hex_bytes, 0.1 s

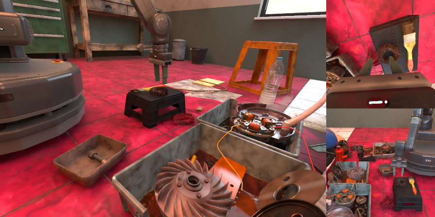R 0 172 739, 8 100 5, -57 0 82, 48. Camera 378, 2 39 92, 100 -5 0

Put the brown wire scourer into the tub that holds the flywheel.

800800800800800800903
